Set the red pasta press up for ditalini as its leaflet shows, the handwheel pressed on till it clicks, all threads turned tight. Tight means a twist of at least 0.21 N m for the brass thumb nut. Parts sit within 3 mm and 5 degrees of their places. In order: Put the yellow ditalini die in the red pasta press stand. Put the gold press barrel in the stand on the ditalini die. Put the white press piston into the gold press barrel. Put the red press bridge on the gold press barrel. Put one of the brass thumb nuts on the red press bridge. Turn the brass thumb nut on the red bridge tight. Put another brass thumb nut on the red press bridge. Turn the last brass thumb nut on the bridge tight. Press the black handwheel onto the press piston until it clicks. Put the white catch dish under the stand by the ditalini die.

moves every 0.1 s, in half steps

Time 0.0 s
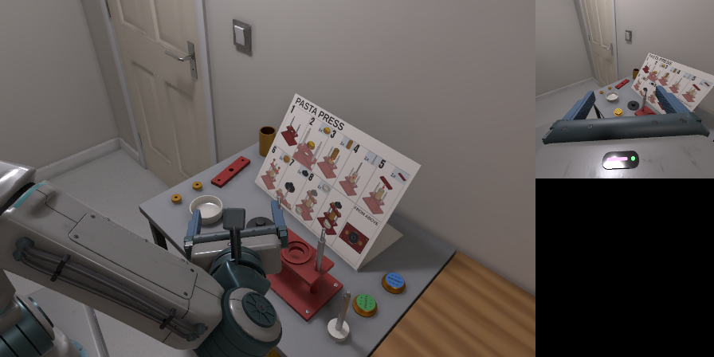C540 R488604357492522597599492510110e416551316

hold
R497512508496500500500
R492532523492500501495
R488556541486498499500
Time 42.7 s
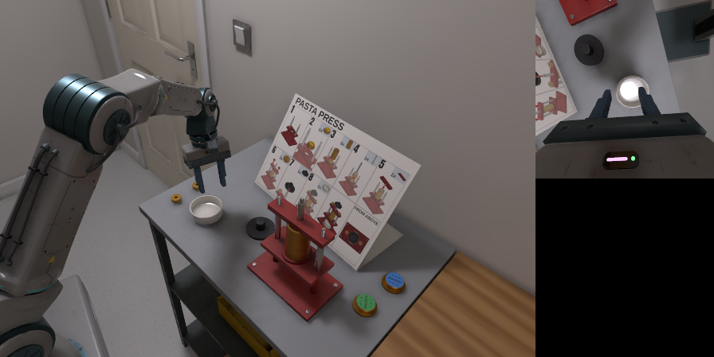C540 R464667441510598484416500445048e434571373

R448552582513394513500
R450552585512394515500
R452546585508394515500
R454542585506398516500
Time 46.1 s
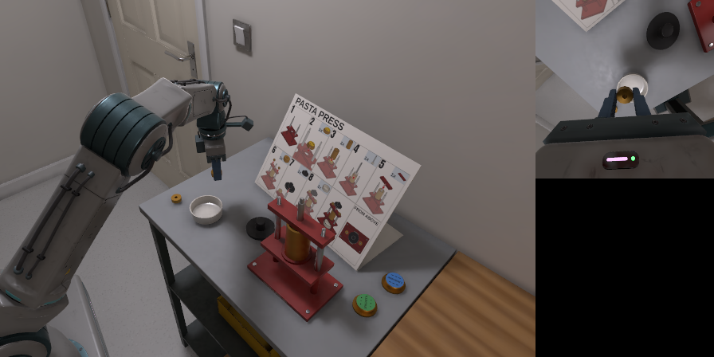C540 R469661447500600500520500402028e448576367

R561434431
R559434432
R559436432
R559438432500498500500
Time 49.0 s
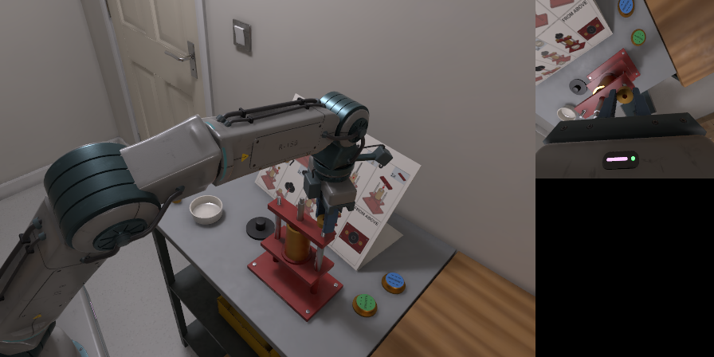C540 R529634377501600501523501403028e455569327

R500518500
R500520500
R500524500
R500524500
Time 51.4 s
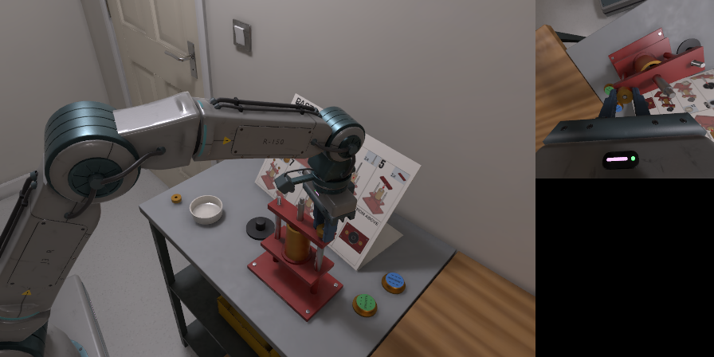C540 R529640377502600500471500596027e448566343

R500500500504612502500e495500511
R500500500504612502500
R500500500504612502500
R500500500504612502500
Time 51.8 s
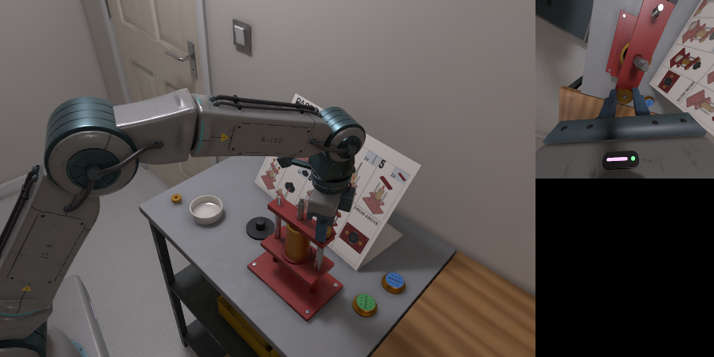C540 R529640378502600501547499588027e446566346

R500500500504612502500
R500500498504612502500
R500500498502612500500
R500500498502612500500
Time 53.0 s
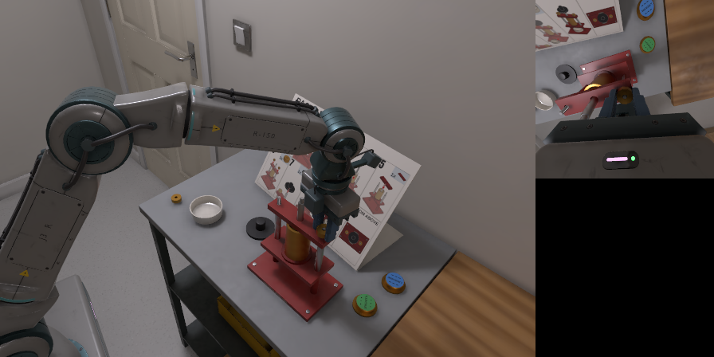C540 R529640378502600501553500415027e443567357

hold
R500500498500452500512
R500500498498406500500
R500500500498384498500
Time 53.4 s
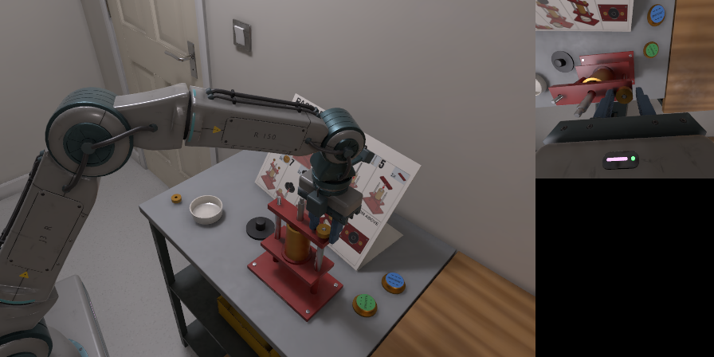C540 R529641377502600501576499435039e443567355

R498500502498382498500
R498500500498382498500
R500500500498382498500
R500500500498382498500
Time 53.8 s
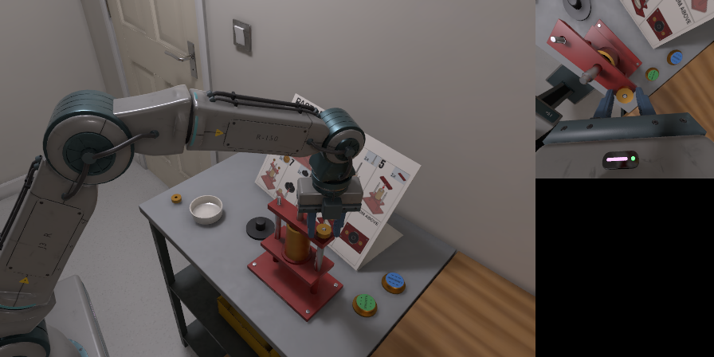C540 R529641377502600501599498513039e445566351

R500500500498382498500
R500500498498382500500
R500500500498382500500
R500500500498382498500e510498475
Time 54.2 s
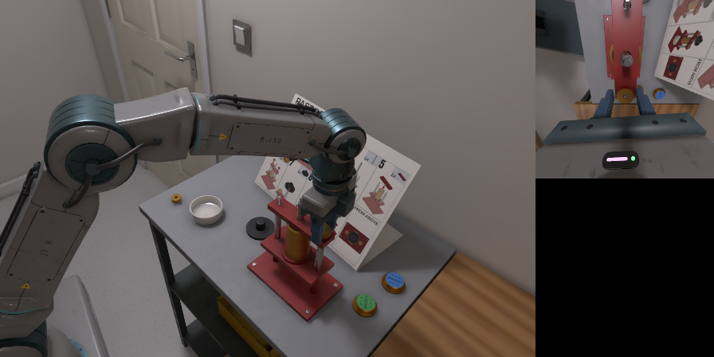C540 R529641377501600501557498582039e446566347

R498498500498384498500
R500498498498384498500
R500500500498382498500
R500502500498382498500
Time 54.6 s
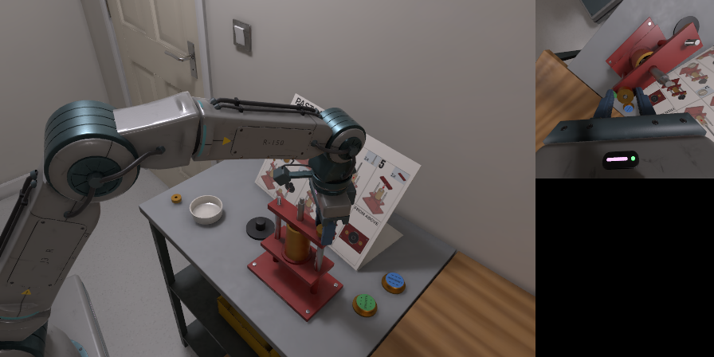C540 R529641377502600501477499597039e448565342

R500500500496382498500
R500500500496382498500
R500500500498382498500
R500500500498382500500
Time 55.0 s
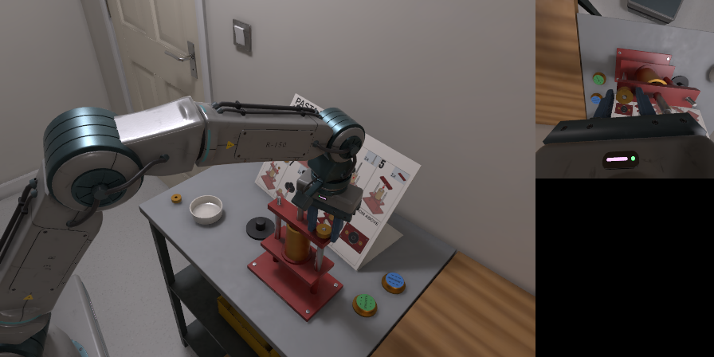C540 R529641377502600501412501548039e449566338

R502500500498382500500
R502500500498382498500
R500500500498384498500
R500500500498384498500
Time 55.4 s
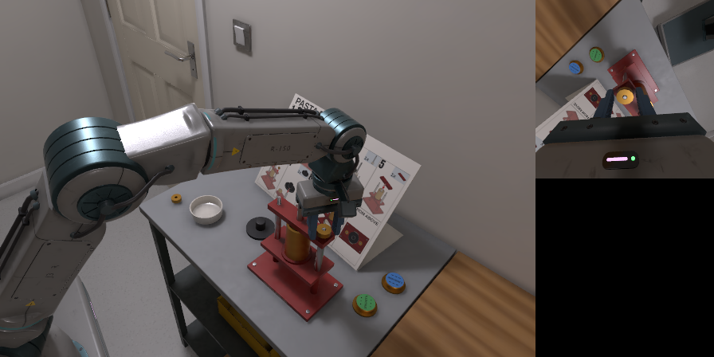C540 R529640377502600501405502468039e452567334

R500500500498390498500e513508475
R500500500498428498500
hold
R500500502500496500500
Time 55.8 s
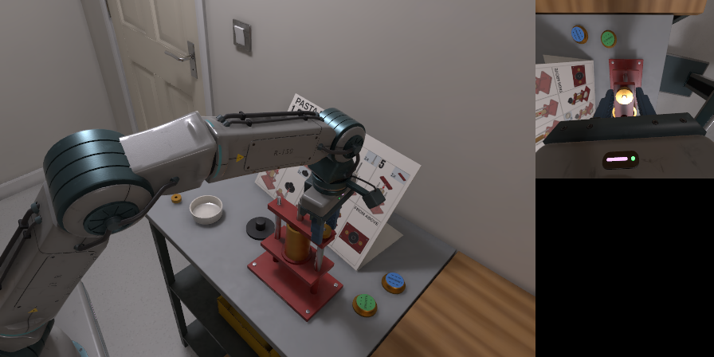C540 R529640377502600501434502425039e453568331

R500502500500500500483
hold
hold
hold
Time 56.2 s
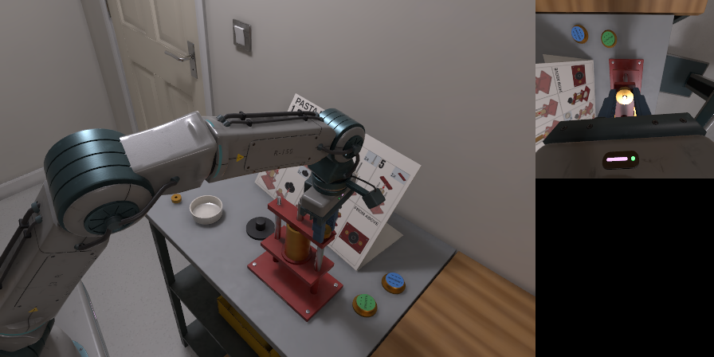C540 R529641377502600501435502424029e453568331

R500498500500508500500
R500498500502546502500
R500500500502588502490
R500500500502612502500
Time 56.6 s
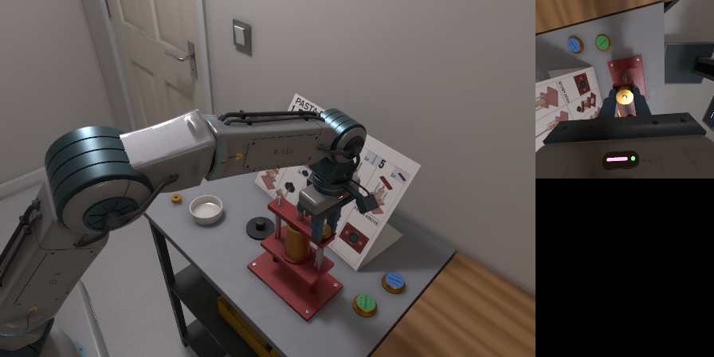C540 R529641377502600501415502448029e453567333

R500500500502618500500
R500500500502618500500
R500500500502618502500
R500498500504618502500
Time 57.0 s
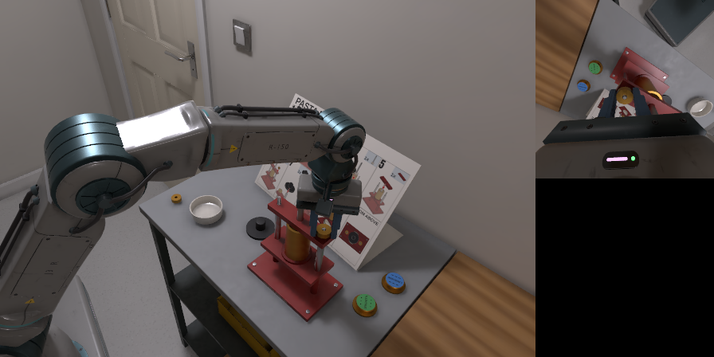C540 R529641377502600500404501528029e450567337

R500498500504618500500
R500498500502618500500
R500498500502618502500
R500498500502618502500
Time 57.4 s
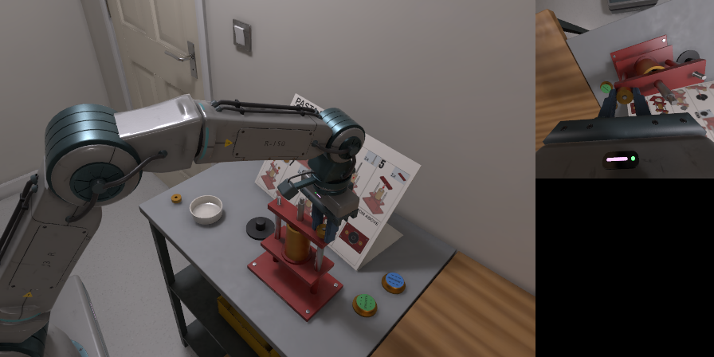C540 R529641377502600501457500590029e448566342

R500498500504618502500
R500500500504618502500
R500500500504618502500
R500500500504618502500
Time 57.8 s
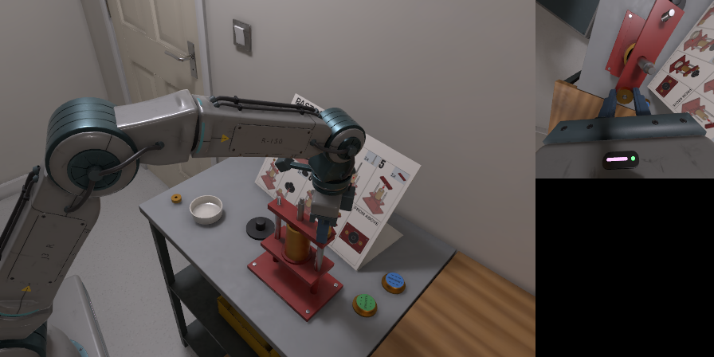C540 R529641378501600501538499593029e447566346

R500500500504618502500
R500500500504618500500
R500500500502618500500
R500500498502618500500
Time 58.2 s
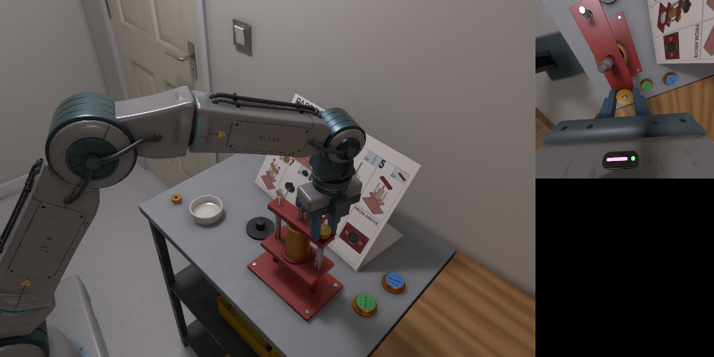C540 R529641378501600501594498534029e445566350

R500500498504618500500
R500500498504618502500
R500500498502618502500e495502515
R500500498502618502500
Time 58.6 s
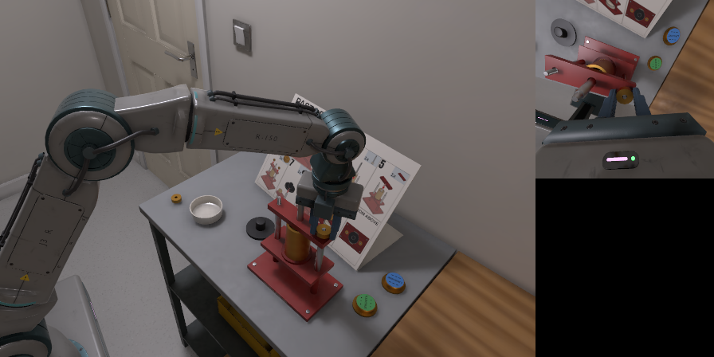C540 R529641378502600502588499453028e444567354

R500500498502610502500
R500500498500572502500
hold
hold
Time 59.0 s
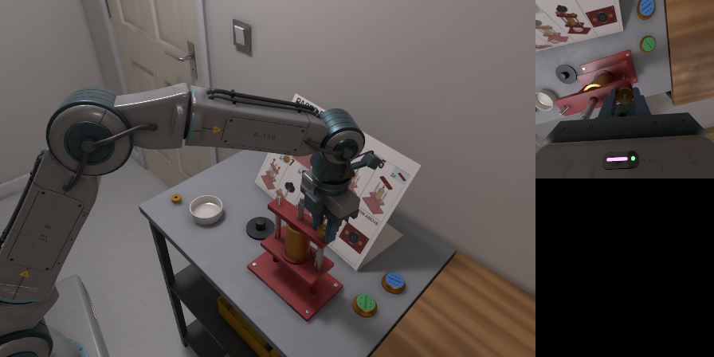C540 R529641378502600501553500415028e443567356

R500498500500500500500
hold
R500498500500492500511
R500498500500454500500
R500498500498412498500
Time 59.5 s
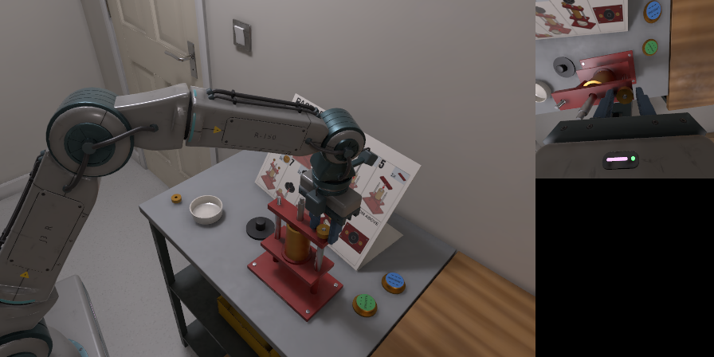C540 R529641378502600501569500428039e443567356

R500500498498388498500
R500502500498382498500
R500502500498382498500
R498500500498382498500
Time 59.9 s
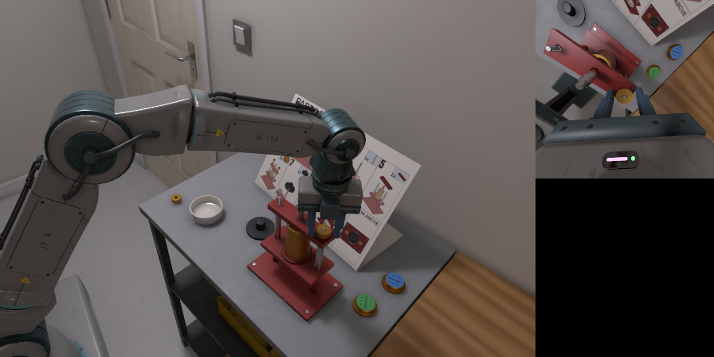C540 R529641378502600501600498502039e444566352

R498498500498382498500
R500498500498382498500
R500500500498382500500
R500500498498382500500
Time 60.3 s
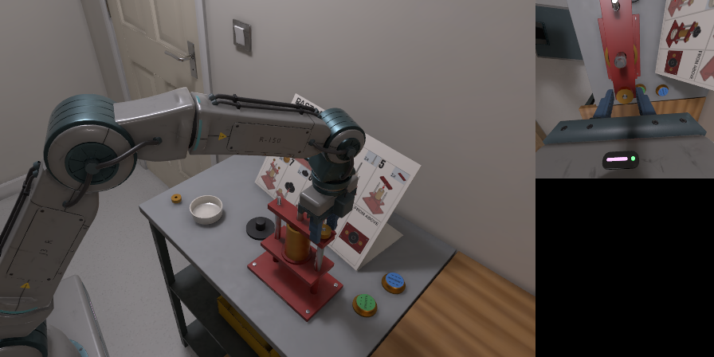C540 R529641377501600501565498576039e446566347

R500500498498382498500
R500500498498382498500
R500500500498382498500
R500500500498382498500
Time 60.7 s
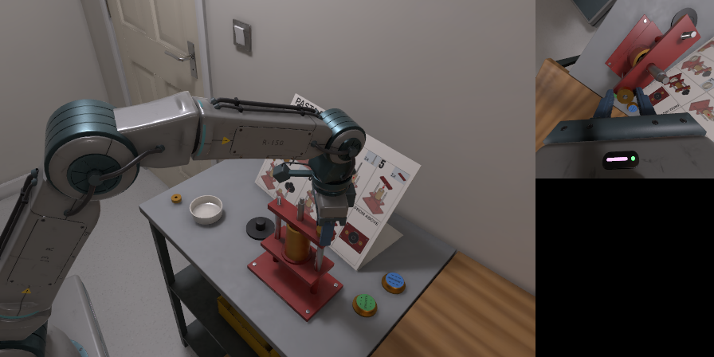C540 R529641377502600501487499599039e447566344

R500500500498382498500
R500500500496382498500
R500500500496384498500
R500500500498384498500e513502475
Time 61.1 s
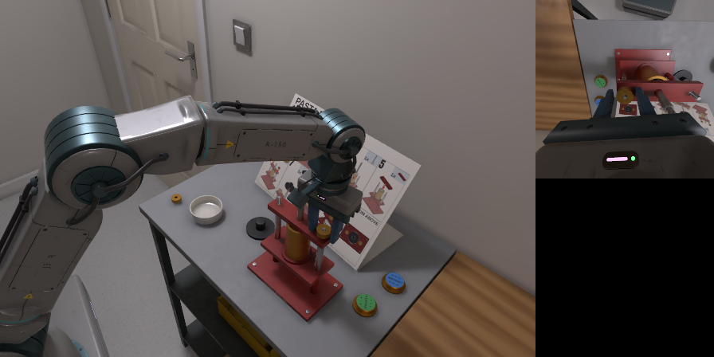C540 R529641377502600501418501558039e449566340

R500500500498382500500
R502500498498382498500
R502500500498382498500
R500500500498382498500
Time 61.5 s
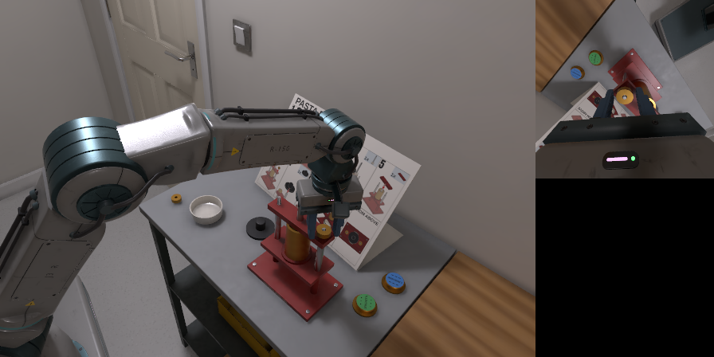C540 R529641377502600501403502477039e451566335

R500500500498382498500
R500500502498390498500
R500500502498430500500
R500500500498472500500
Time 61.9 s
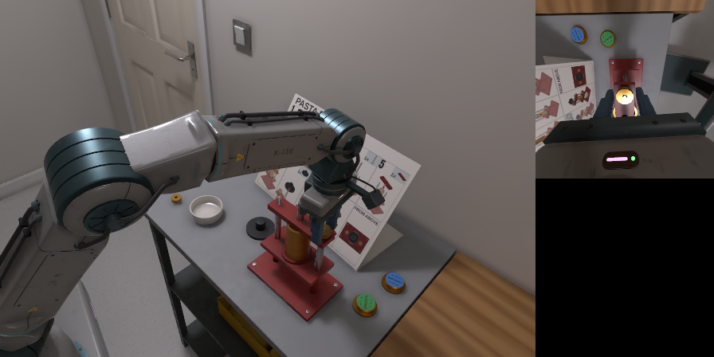C540 R529641377502600501433502426039e453568331

hold
R498500500500500500483
R500500500
hold
hold
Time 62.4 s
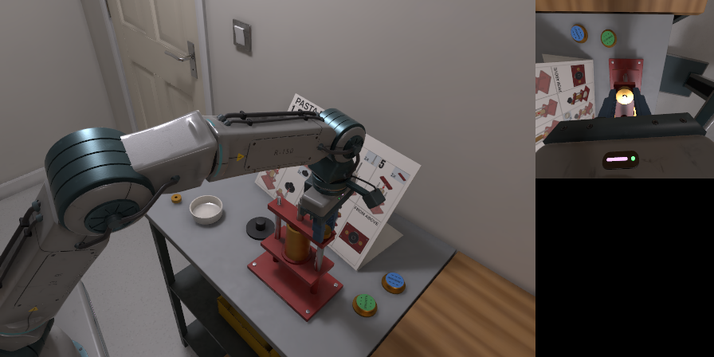C540 R529641377502600501435502424029e453568331

R500500500500508500500
R500500500502546500490
R500500500502590500500
R500500498502612502500
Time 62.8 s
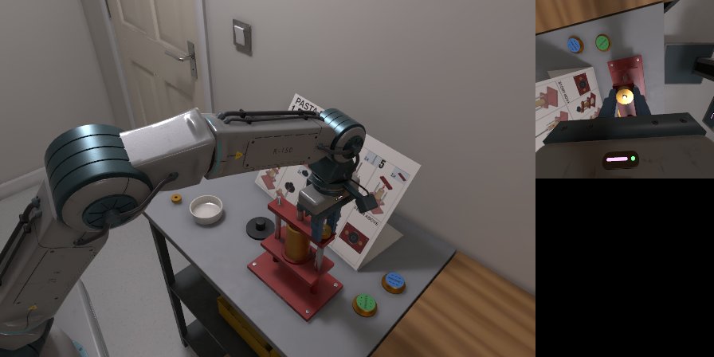C540 R529641377502600501415502448029e452567333

R500500498504618502500
R500500498502618500500
R500500498502618500500
R500500498502618502500
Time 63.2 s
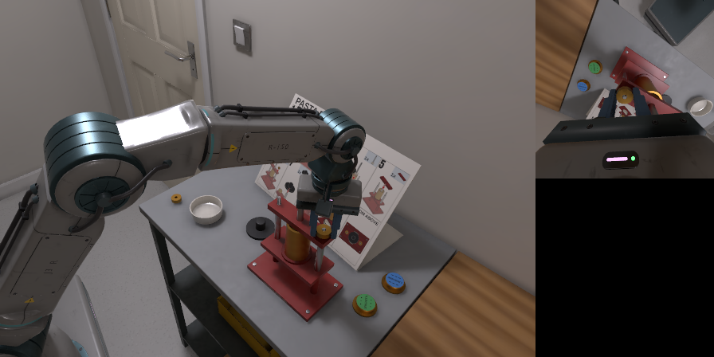C540 R529641377502600501404502528029e450566338

R500500498502618502500
R500500498502618502500
R500500500502618502500
R500500500502618502500
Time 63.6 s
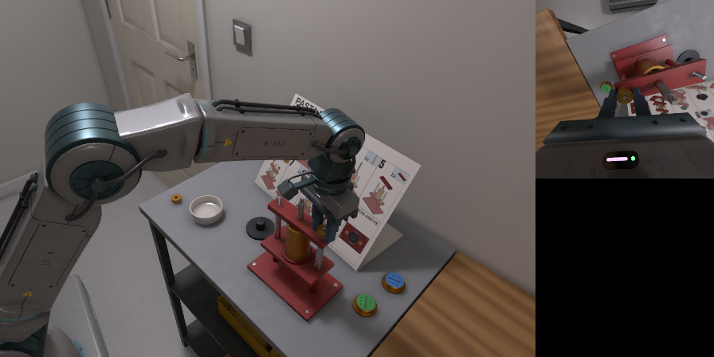C540 R529641377502600500457500590029e448566342

R500500500504618502500
R500500500504618502500
R500500500504618502500
R500500500504618502500
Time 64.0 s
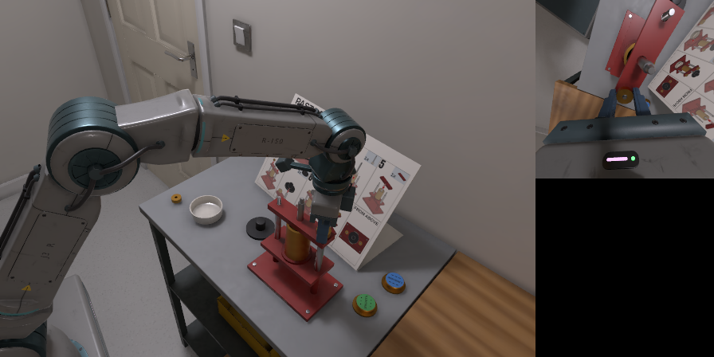C540 R529641377501600500538499592029e447566346

R500500500504618500500e493500511
R500500500504618500500
R500500500504618500500
R500500500502618500500
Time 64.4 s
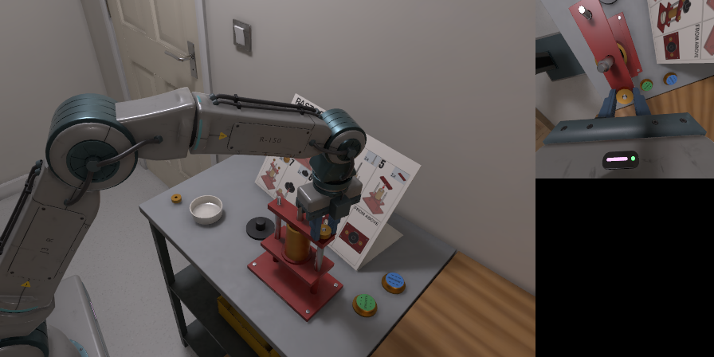C540 R529641378501600501594498534029e446566349

R500500498502618500500
R500500498502618502500
R500500498502618502500
R502500498502618502500
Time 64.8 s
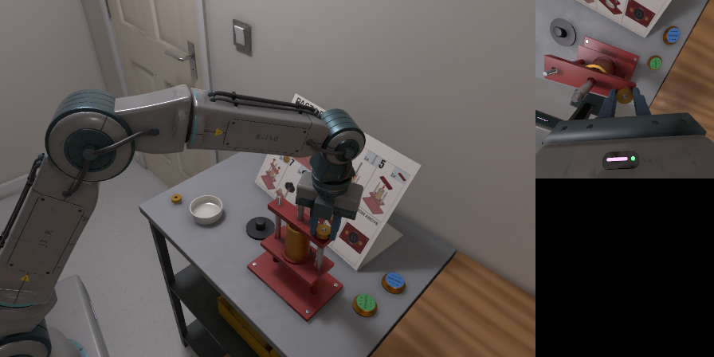C540 R529641378502600501588499453028e444567354

R502500498502610502500
R500500498502570502500
R500500500500528500500
hold
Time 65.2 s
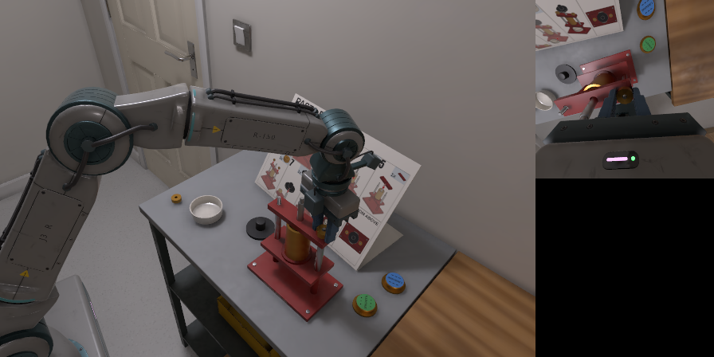C540 R529641378502600501553500415028e443567357

hold
R500500500500454500510
R500500500498408498500
R500498498498384498500
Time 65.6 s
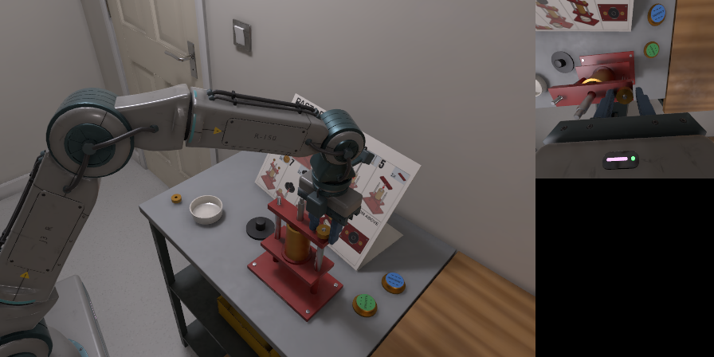C540 R529641377502600501576499435038e443567355

R498498500498382498500
R500500500498382498500
R500502500498382498500
R500500500498382500500
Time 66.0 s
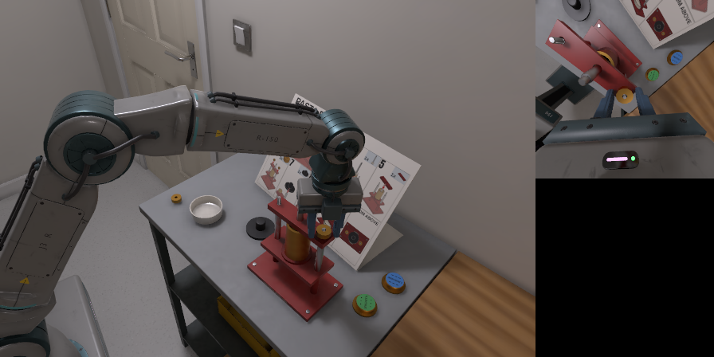C540 R529641377502600501599498512038e445566351

R500500500498382498500
R500500500498382498500
R498500500498382498500
R500498498498382498500
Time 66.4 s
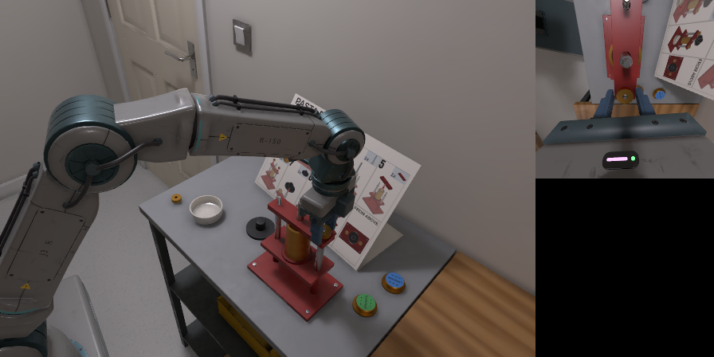C540 R529641377502600501557498582038e446566347

R500500498498382498500
R500500500496382498500
R500500500496382498500
R500500500498382500500e513502475
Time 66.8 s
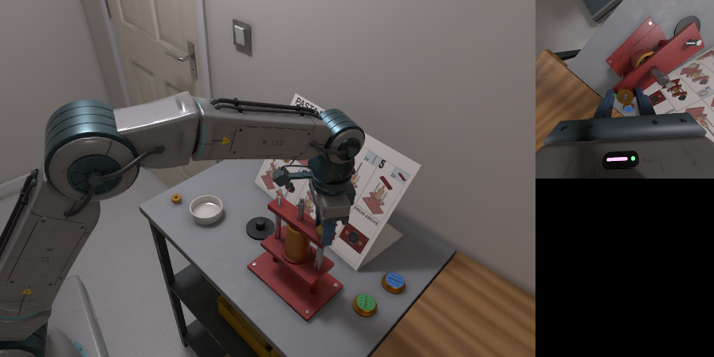C540 R529641377502600501477500597038e448566343

R500500498498382500500
R502500498498384498500
R500500502498384498500
R500500500498382498500
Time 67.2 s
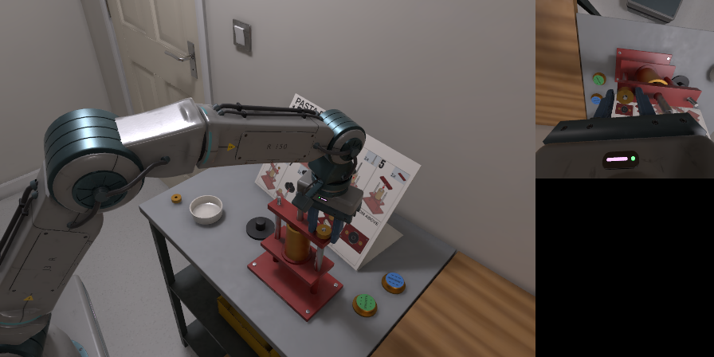C540 R529641377502600501413501549038e450566338

R500500500498382498500
R500500500498382498500
R500500500496390498500
R502500500498428498500
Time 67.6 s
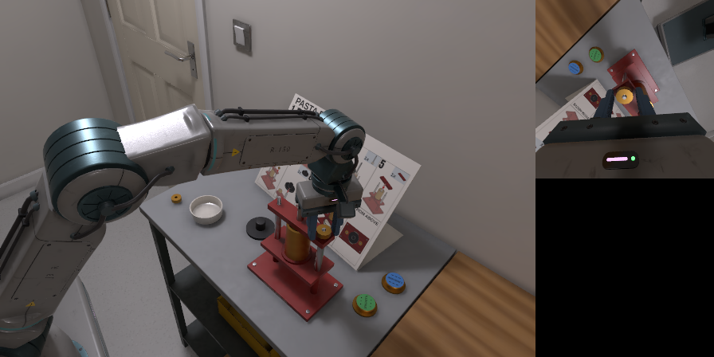C540 R529641377502600501405502469038e452567334

hold
R500500500500496500500
R500500500500500500484
R500500500
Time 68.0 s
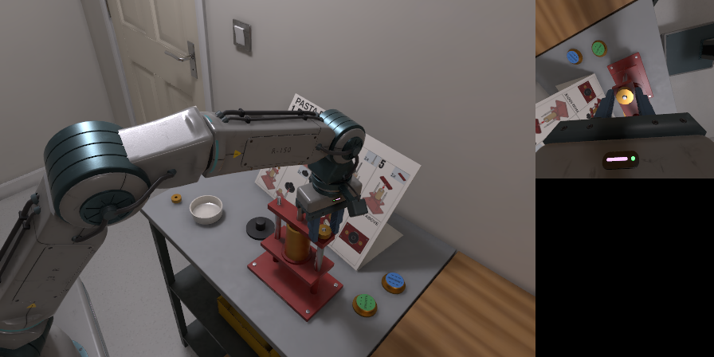C540 R529641377502600501410502457029e452567334

hold
hold
R500500500500508500500
R500500500502544500490
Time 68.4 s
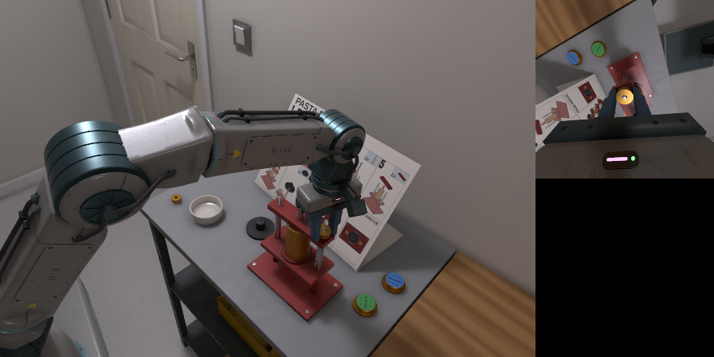C540 R529641377502600501408502462029e452567334

R500500500502584502500
R500500500502606502500
R500500500502610502500
R500500500502612502500
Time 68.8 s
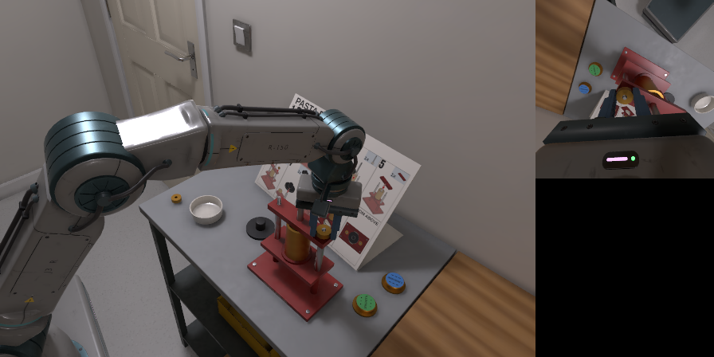C540 R529641377502600501403502524029e450566337

R500500500502612502500
R500500500502612502500
R500498500502610502500
R500498500504610502500
